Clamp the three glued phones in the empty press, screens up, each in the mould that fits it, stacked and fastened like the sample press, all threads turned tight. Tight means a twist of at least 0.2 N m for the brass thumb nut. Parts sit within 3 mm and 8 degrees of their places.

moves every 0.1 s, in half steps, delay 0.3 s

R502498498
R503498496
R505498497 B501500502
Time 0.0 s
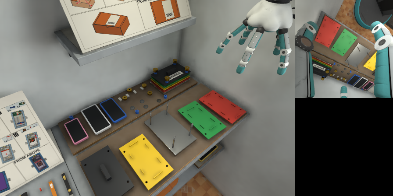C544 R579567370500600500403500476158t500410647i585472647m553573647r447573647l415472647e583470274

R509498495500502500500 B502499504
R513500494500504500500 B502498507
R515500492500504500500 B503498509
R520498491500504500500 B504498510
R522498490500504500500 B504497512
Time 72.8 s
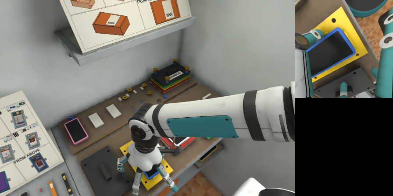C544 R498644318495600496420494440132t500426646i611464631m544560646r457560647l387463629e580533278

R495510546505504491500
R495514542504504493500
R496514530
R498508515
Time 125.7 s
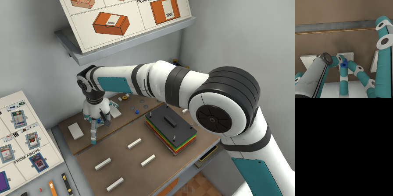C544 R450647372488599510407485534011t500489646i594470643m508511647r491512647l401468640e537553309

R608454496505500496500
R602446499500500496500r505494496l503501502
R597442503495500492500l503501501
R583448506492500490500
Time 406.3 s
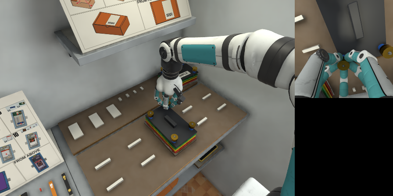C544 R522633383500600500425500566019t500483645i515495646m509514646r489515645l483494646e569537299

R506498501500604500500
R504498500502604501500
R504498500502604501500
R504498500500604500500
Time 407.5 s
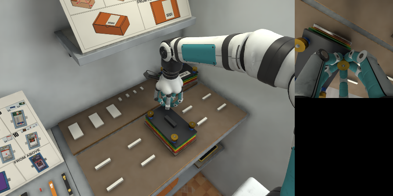C544 R522633384500600500600500499019t500483646i515495646m509513646r489515646l483494646e569537300

R501498498500584500500i501500500m500501500r499500500l499500500
R501498498500544500500m500501500r499500500
Rt500500499i500501499m500501499r499500499l500500499
Rt500499499i500500499r499500499l499499499
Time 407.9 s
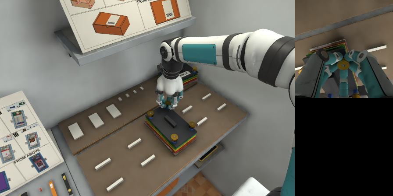C544 R523633383500600500578500438021t500481646i516494647m510514647r488516646l482494646e570537299

Rt500497499i502500499m501502499r498502499l498499499
Rt500497500i502500499l498499500
R503498499500488500500t500499500i502500499r499501500
R503498499500448500500i501500500r501500500
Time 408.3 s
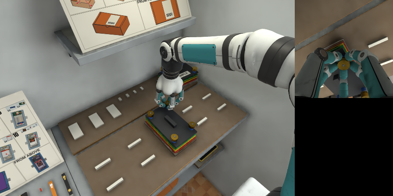C544 R522633383500600500571500429024t500480645i518493646m511516646r487517646l480493646e569537300

R503498499500412500500t500500501i503499501m502502501r501500501
R503498499500398500500t500499501r500501501l499500501
R503498499500398500500t500498501
R501498498500398500500
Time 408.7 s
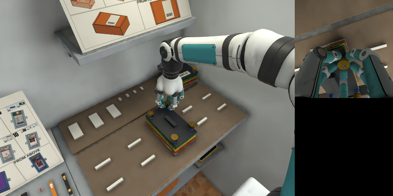C544 R522633383500600500587500450027t500478645i520493645m512517646r486518645l479493646e569537300

R501498498500396500500
R503498499499396502500
R503498499499396502500i501500500
R503498499500396500500
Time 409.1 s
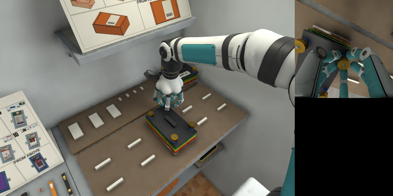C544 R522633383501600500597499525030t500477646i522492646m514519647r486519646l478493647e569537299

R503498499500396500500
R503498499500398500500
R503498499500398500500
R501498498500396500500
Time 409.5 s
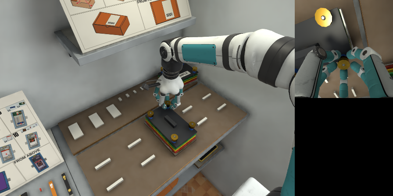C544 R522633383500600500551500586031t500476646i522492646m514519647r486519646l478493647e569537299

R501498498500396500500
R503498499500396500500
R503498499500396500500
R503498499500396500500
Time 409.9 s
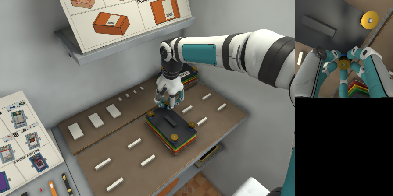C544 R522633383500600500476500597031t500476646i523492646m514519647r486519646l478493647e570537299

R503498499500398500500
R503498499500398500500
R501498498500396500500
R501498498500396500500
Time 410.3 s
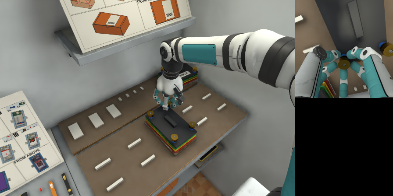C544 R522633384500600500410500544031t500476646i523492646m514519647r486519646l478493647e570537299

R503498499500396500500
R503498499500396500500
R503498499500396500500
R503498499500398500500
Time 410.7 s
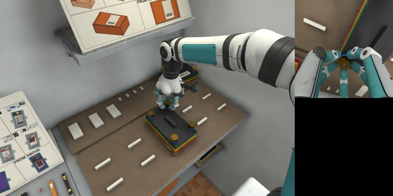C544 R522633383500600500405500468031t500476646i523492646m514519647r486519646l478493647e570537299

R504498498500398500500
R502498497500396500500t500501500i499500500m499499500r501500500l501500500
R501498498500396500500t500505500i496502500m497496500r503497500l505502500
R503498499500400500500
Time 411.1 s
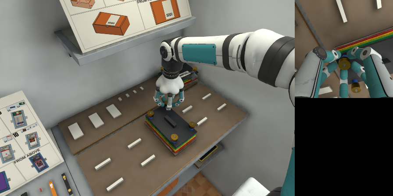C544 R522633384500600500455500411031t500476646i523492646m514519647r486519646l478493647e570537299

R503500499500432500500t500505500i496502500m497496500r502496500l505502500
R503498499502472501500t500505500i495501500m497495500r503496500l505502500
Rt500499500i495501500m500499500r499500500l501500500
R503500499500500500500t500499499i495501500l500500499
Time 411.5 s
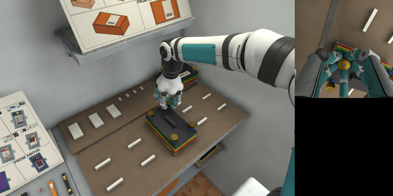C544 R522633383500600500517500401024t500480647i520494646m511516647r488517647l481494647e569537300

R503500499t500507496i493502496m495491495r505493496l509503495
R503500499500502500500t500514494i485505491m489484490r511485491l519506490
R501498498500532500500t500515493i483506488m488482488r513483489l521507488
R503498499500572500500
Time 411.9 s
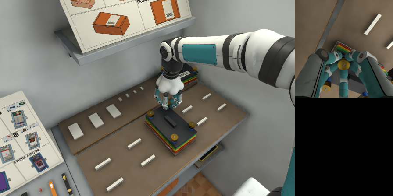C544 R523633383500600500523500403023t500481646i516494647m511516647r488516647l482494647e570537299

R503498499500596500500r510484490
R503498499502604501500t500515492i482508488m486481486r510481488l522506487
R503498499502604501500t500518490i479509485m484478483r512478485l525507484
R503498499500604500500t500519489i478510484m483478482r513477484l526507483
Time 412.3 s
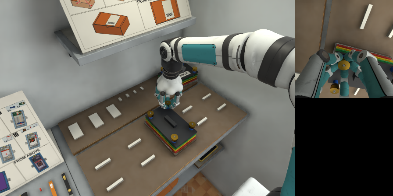C544 R522633383500600500488500401020t500483646i515494646m510515647r491516646l483495647e569537299

R502498501500604500500r512477484
R502498501500604500500i478510485l527506483
R502498501500604500500
R502498501500604500500
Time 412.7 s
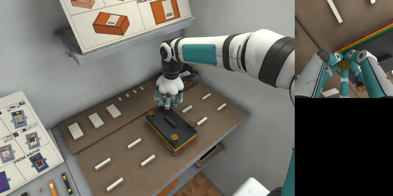C544 R523633383500600500422500438019t500483646i515494646m510514647r491516646l483495647e570537299

R502498501502604501500
R502498501502604501500
R502498501500602500500i478511485r511476484l526506483
R502498501500602500500
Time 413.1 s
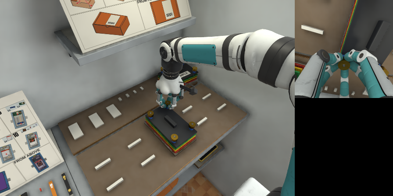C544 R522633383500600500401500511019t500483646i515494646m510514647r491515646l484495647e569537299

R502498501502604501500
R503498502502604501500
R503498502499604502500
R503498502499604502500
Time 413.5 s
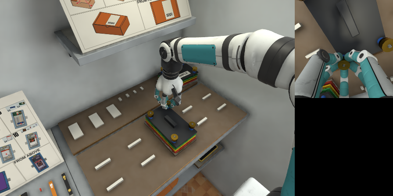C544 R522633383501600500445500583019t500483647i516495646m510515647r490515646l484494647e569537299

R503498499502604501500i477507485m487475483r514479485l524512483
R503498499503604499500
R503498499500604500500i477505485m490474483r516482485l523515483
R504498500500604500500
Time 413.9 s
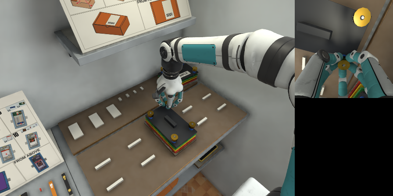C544 R522633383500600500519500598019t500483646i517498646m506516647r487512646l486491646e570537299

R504498500500604500500i477504485m490474482l523515482
R503498499502604501500
R503498499502604501500
R502498501500602500500t501519488m489474482l523515483
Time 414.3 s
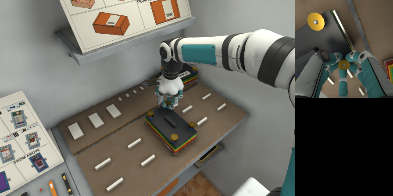C544 R522633383500600500577500564018t500483647i517496646m508516647r489513646l485492647e569537299

R503498502500602500500
R503498502502604501500t500511494i486503493m493485491r508488492l513508492
R504498500502604501500t500501499i499500499m499498499r501499499l502500499
R504498500500588500500t500499500i501500500m500501500r499500500l500499500
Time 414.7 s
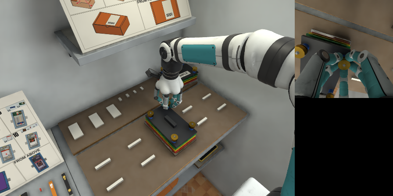C544 R522633383500600500600500492019t500483646i517495646m509515647r490514646l485494646e569537300

R504500500500548500500l500500499
Rt500500499i500500499r500500499l500500499
R503500499500502500500t500500499i501500499m501500499r500500499l500500499
Rt500496500i504499500m503503500r498503500l497499500
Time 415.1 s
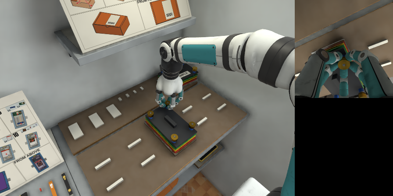C544 R522633383500600500571500430023t500481647i518495647m510517648r488515647l483492647e569537299

R503498499t500495500i505498500m505504499r497504500l495499500
Ri503499501r497504500l494500500
R503498499500484500500t500499500m502501500r499502500l497501500
R503498499500444500500
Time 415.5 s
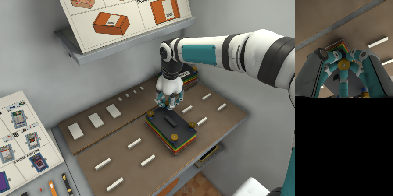C544 R522633383500600500570500429029t500477647i521494646m512519647r487517646l480492647e569537299

R503498499500410500500
R501498498500398500500
R501498498500396500500
R503498499500396500500
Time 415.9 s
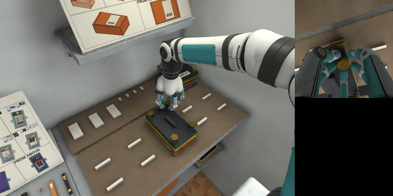C544 R523633384500600500587500451033t500476647i522493647m514520647r486520646l477492647e569537300

R503498499499396502500
R503498499499396502500
R503498499500396500500
R503498499500398500500
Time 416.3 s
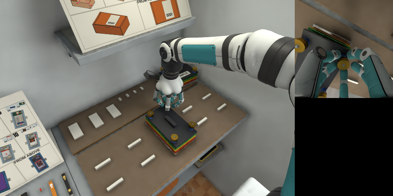C544 R522633383500600500593500536032t500476647i522493647m514520647r486520646l477493647e569537299

R501498498500398500500
R503498499500396500500
R503498499500396500500
R503498499500396500500
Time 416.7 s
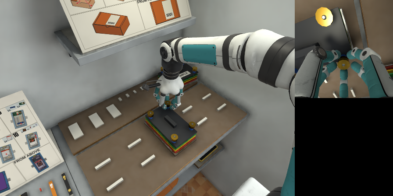C544 R522633383500600500550500587032t500476647i522493647m514520647r486520646l477493647e570537299

R501498498500396500500
R501498498500396500500
R503498499500396500500
R503498499500398500500
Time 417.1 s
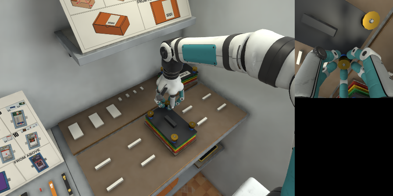C544 R522633383500600500465500594032t500476647i522493647m514520647r486520646l477493647e570537299

R503498499500398500500
R503498499500396500500
R503498499500396500500
R501498498500396500500
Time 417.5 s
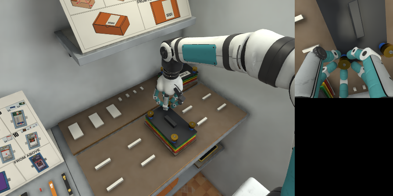C544 R522633384500600500409500542032t500476647i522493647m514520647r486520646l477493647e570537299

R501498498500396500500
R504498498500396500500
R504498498500398500500
R503498499500398500500
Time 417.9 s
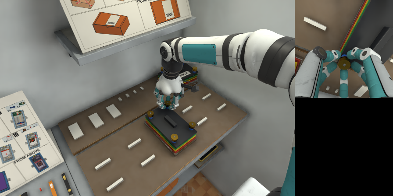C544 R522633384500600500406500466032t500476647i522493647m514520647r486520646l477493647e569537300

R501498498500396500500
R501498498500396500500t500502500i498500500m499498500r501499500l502501500
R503498499502396501500t500505500i494501500m497495500r503497500l505502500
R503498499502402501500t500505500r503496500
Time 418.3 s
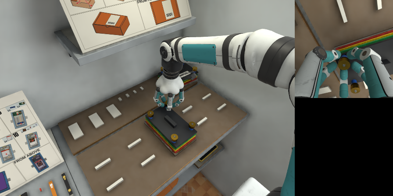C544 R522633383500600500457500410032t500476647i522493647m514520647r486520646l477493647e569537300

R503498499500436500500t500505500i494502500m496495500l505502500
R503498499500476500500t500505500i494502499m496495499r503496500l503501500
R503498499500496500500t500501500i499500499m499499499r501498500l500500499
Rt500506496i490503494m494491494r505492495l510504494
